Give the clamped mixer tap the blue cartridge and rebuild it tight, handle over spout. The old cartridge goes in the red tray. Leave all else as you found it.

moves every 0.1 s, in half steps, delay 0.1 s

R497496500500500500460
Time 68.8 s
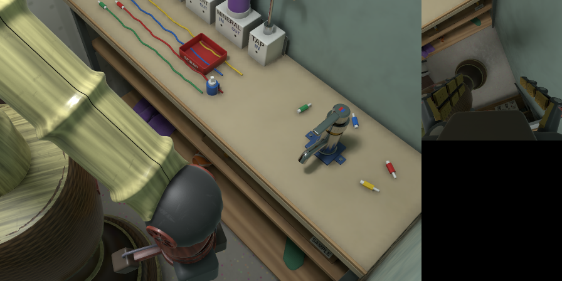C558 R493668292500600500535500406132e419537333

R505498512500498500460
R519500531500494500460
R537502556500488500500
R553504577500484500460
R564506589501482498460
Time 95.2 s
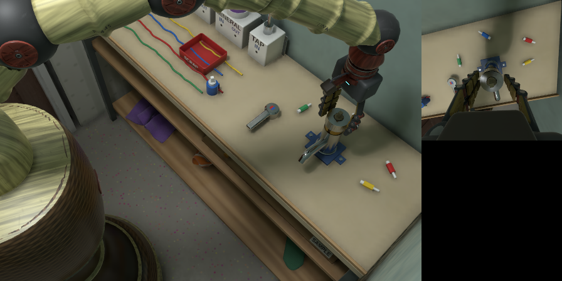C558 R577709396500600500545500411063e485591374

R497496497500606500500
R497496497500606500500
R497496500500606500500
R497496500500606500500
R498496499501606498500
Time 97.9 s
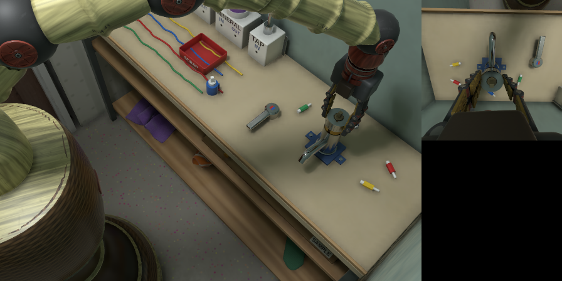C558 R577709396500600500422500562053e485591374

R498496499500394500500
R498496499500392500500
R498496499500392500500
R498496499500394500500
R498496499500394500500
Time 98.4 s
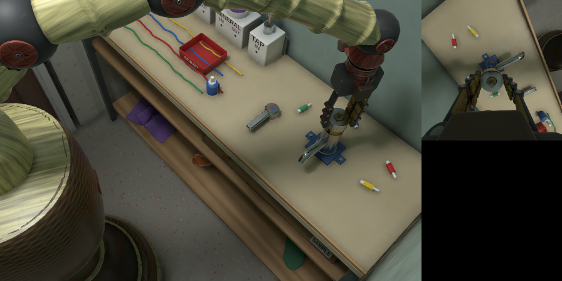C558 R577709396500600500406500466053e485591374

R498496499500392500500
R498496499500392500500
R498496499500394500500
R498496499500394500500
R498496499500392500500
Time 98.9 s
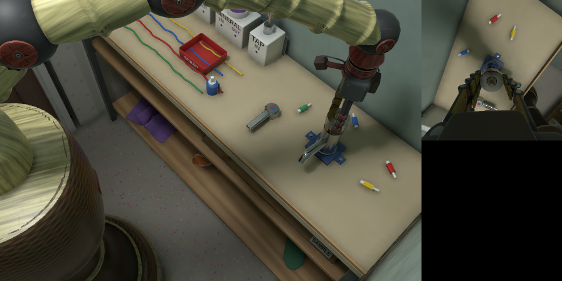C558 R577709396500600500479500402053e485591374

R498496499500392500500
R498496499500394500500
R498496499500394500500
R498496499500392500500
R497496497500392500500
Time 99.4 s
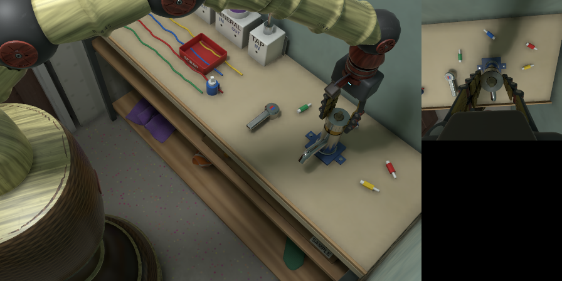C558 R577709396499600500572500431053e485592374

R497496497500392500500
R497496497500394500500
R497496497500394500500
R497494497500392500500
R498494499500392500500
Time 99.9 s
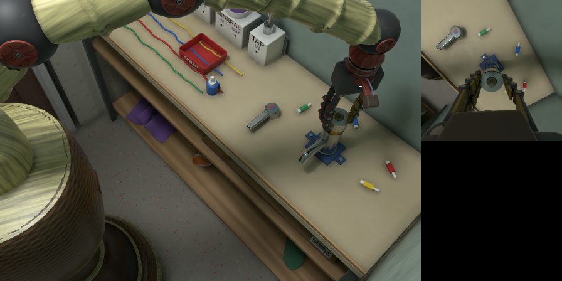C558 R577709396499600500597501526053e485591374

R498492499500394500500
R498490499500394500500
R497492497501392498500
R497492500501400498500
R497494500500438500500
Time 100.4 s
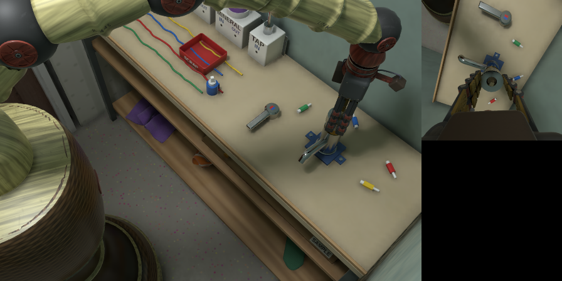C558 R577708396500600500528500596053e484591373

hold
hold
hold
R497480497
R497462497
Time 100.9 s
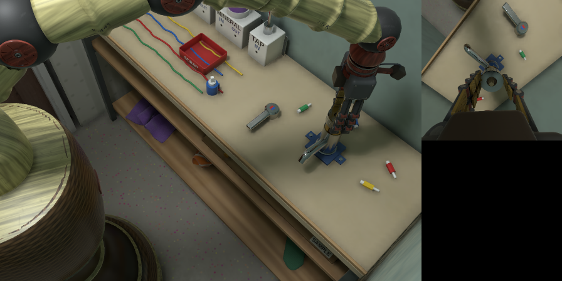C558 R577708396499600500501500600053e485591374

R494440498500510500500
R483432499500524500500
R449458502500534500500
R417494504500540500500
R401518504500546500500
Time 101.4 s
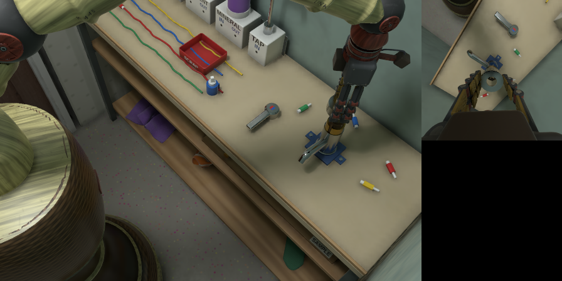C558 R572696396500600500517500599053e479580373

R402524505500548500500
R410542506500550503500
R422556503500552503500
R442574501500552503500
R463588501502552501500
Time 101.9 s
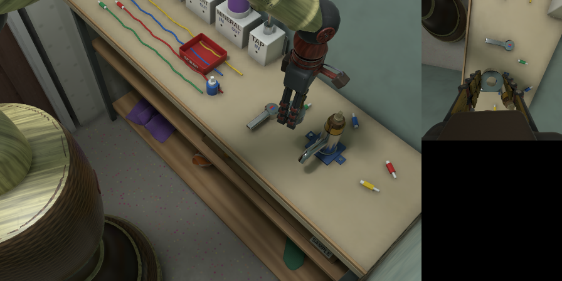C558 R547706398501600500560500580053e468571374

R482596500500550500500
R491594498500546500500
R497580497501536498500
R498566496501526498500
R500544497501514498500
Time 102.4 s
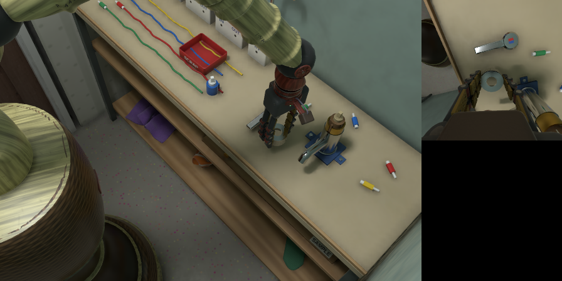C558 R542731399499600500588501547053e474584377

R498528499
R498510499
hold
R498500499
hold
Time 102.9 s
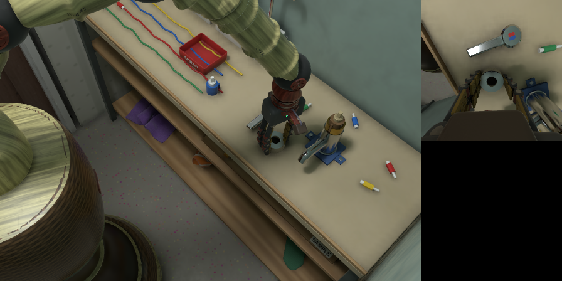C558 R542739399500600500591500542053e477589378

R498496499
hold
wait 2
R498498499500500500513
hold
hold
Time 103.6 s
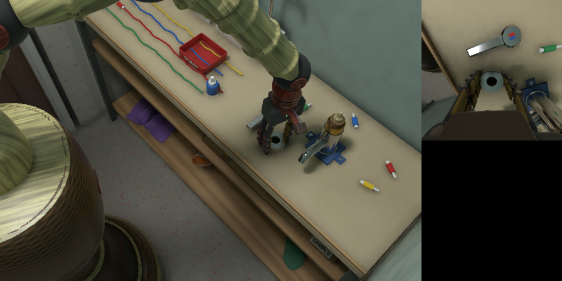C558 R542739399500600500591500542053e477589378

hold
hold
hold
hold
hold
R500472497500502500500
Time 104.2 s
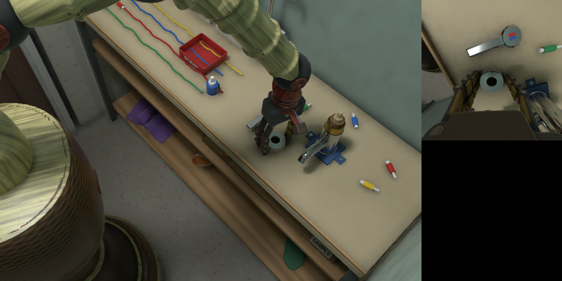C558 R542739399500600500591500542066e477589378

R500446497500506500500
R498418499501520498500
R494402498500534500486
R498390499500542500500
R501392498499546502500
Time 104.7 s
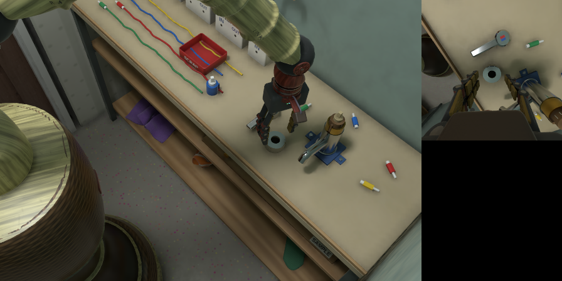C558 R542723399501600500596499528066e471578376

R507394498500550503500
R518398497500554503500
R546416494500556500500
R575442494500558500500
R593474494500558503500
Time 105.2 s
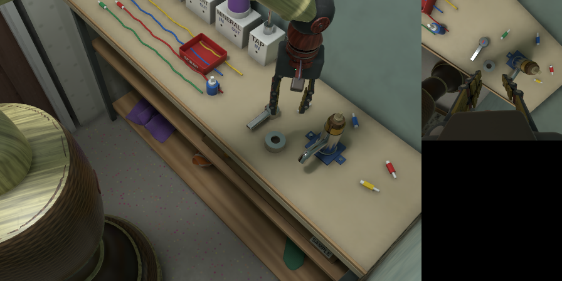C558 R547696398501600500598499480052e464566373

R603494491502558501500
R603508491500554500500
R592516492498548499500
R556542494500538497500
R519562495500526497460
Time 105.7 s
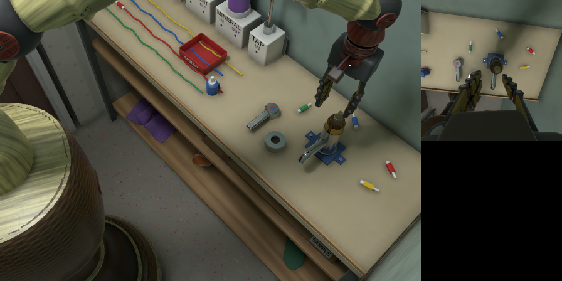C558 R574695396499600500575501434052e480583373

R500558497500512497460
R497538500501502498460
R497516500501500498500
R498506499
R498498499501500498460
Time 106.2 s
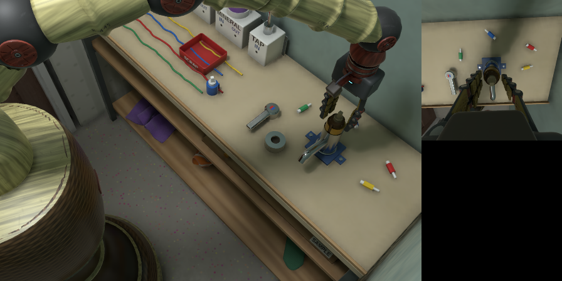C558 R577708396499600500567500426048e485591374

R498498499500500500460
hold
hold
hold
hold
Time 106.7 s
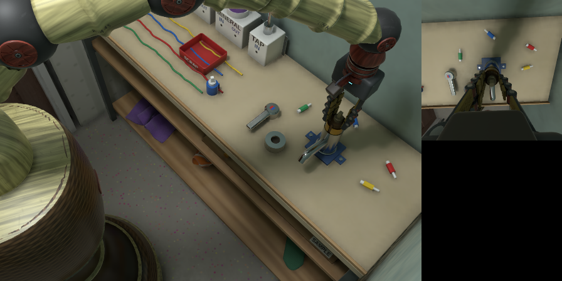C558 R577708396499600500567500426033e485591374

R496476499
R493456502501498498500
R479442516501488498500
R458446535500476500500
R435466560499462502500
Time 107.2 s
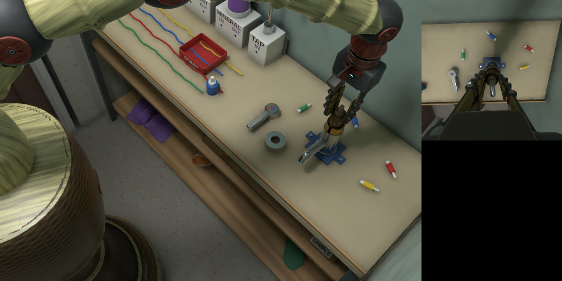C558 R575701398500600500570500428033e482586374

R416488581499448502500
R406502589499440502500
R404506589500436500500
R406510586502434501500
R407514584502432501500
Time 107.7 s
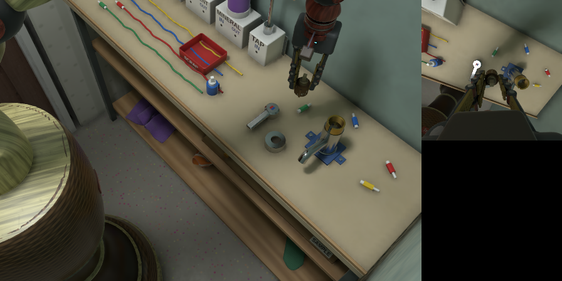C558 R554698419501600499595499470033e469574384

R407518584500430503500
R407520584502428501500
R407520584502428501500
R407516584500428500500
R407518584500430500500
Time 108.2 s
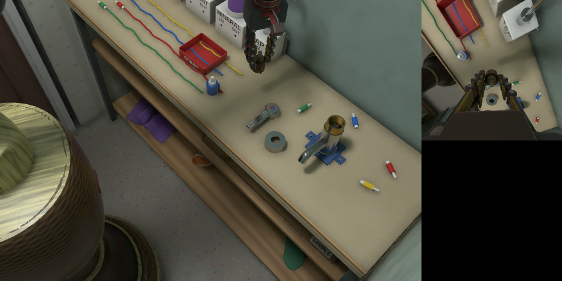C558 R529704443500600500593500536033e458571396

R409520583502430501500
R409518583502432501500
R409520583502434501500
R417532576502440501500
R428542565502448501500
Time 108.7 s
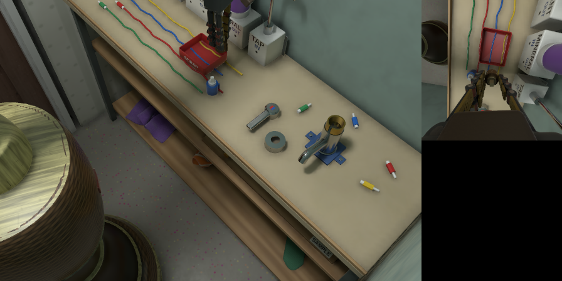C558 R504710467501600499551500586033e447572410

R450544545502464501500
R470538524502478501500
R488520508
R497502500503498500500
hold
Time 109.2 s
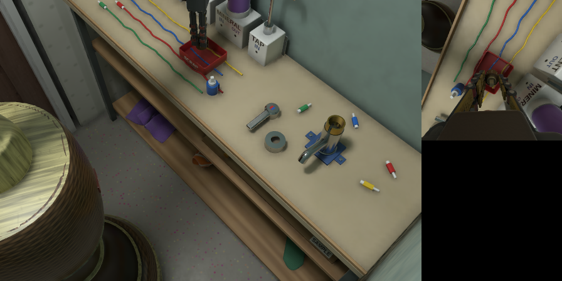C558 R492721479500600499523501597033e444579419

hold
R500496497500500500500
hold
R500498497
R502512494
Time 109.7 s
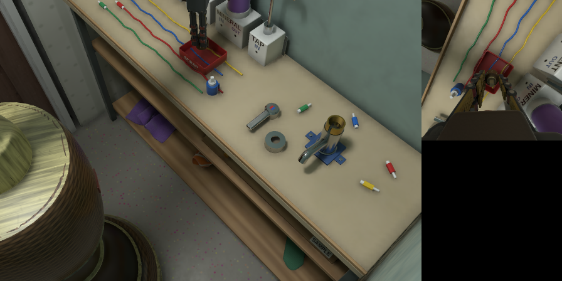C558 R492721479500600500523500597033e444579418

R505528491500502500500
R504536493
R500534497
R497530497
R497520497
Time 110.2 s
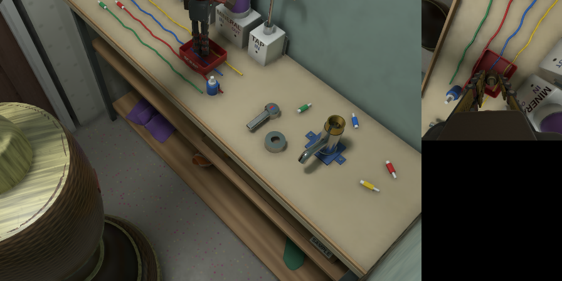C558 R493729478500600500524501597033e446584420

R500508497
hold
hold
hold
R498500496500500500513
hold
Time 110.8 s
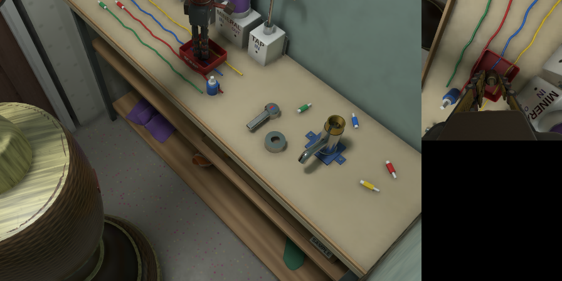C558 R493732478500600500524500597033e447586421

hold
hold
R498496499
hold
hold
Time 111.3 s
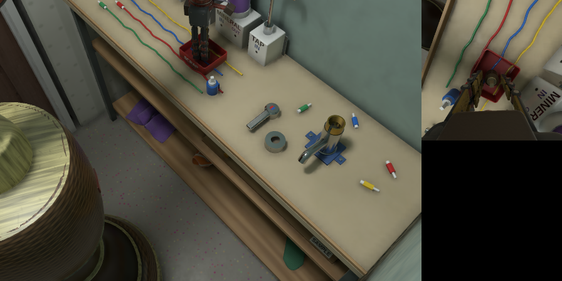C558 R493732478500600500524500597046e447586421

hold
hold
R500470497
R499444494500498500500
R503424477501486498500
R507428454500474500508
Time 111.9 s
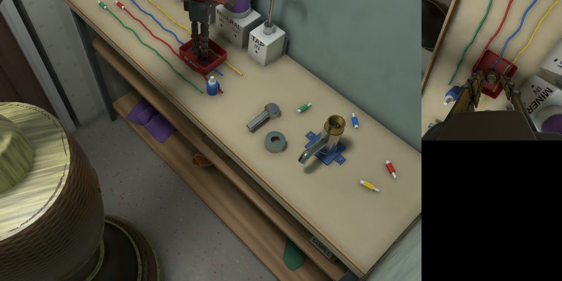C558 R493727478500600500523500597046e445582419

R516454427500466500500
R522490404499462502500
R524510395499462502500
R523510403500466500500
R515506422498476499500
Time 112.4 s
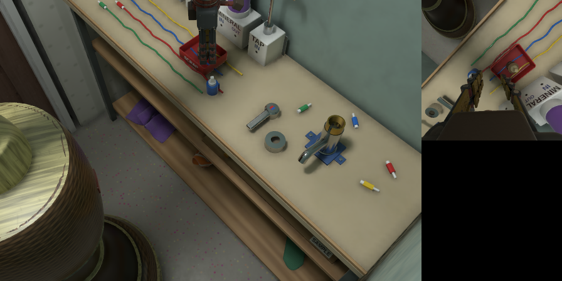C558 R497719458500600501492499600047e446571406

R509500445498486499500
R503500471498492499500
hold
R500496497
hold
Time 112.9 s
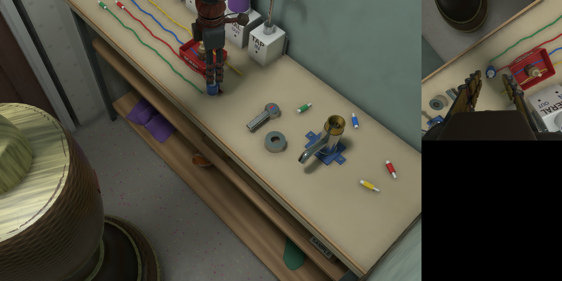C558 R500720445500600500478500598054e448570401

hold
hold
R498514496
R498534496500498500500
R498546496
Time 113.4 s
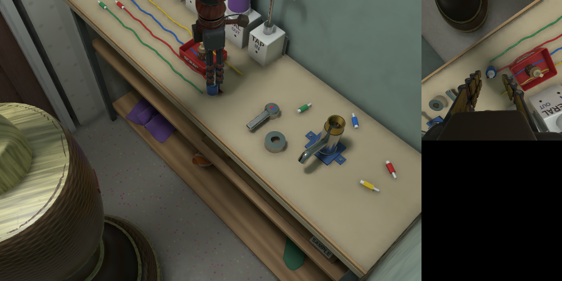C558 R500722445500600500478500598054e448570401

R501544496500500500460
R501534496500500500460
R498522496500500500460
R497510497
R497502497501500498460
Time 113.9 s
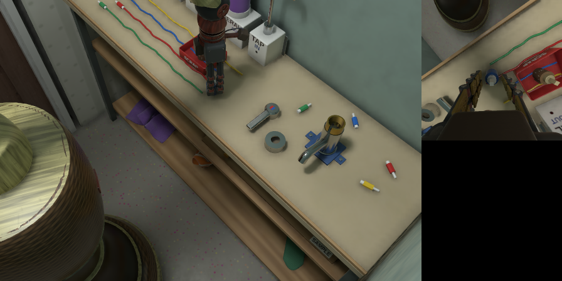C558 R500733444500600499478500598047e452577404

R500496497501500498460
R500496497500500500464
hold
hold
hold
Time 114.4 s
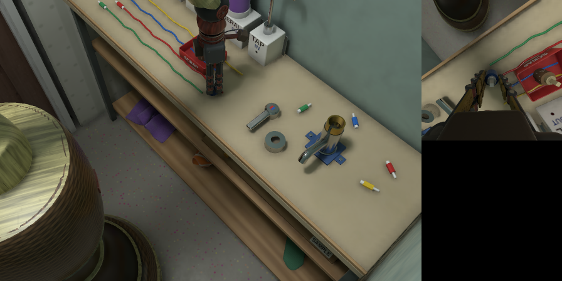C558 R500733444500600500478500598033e453578404

R498470499500504500500
R500444497500512500500
R506414492500530500500
R517402483502550501500
R545406470502570501500
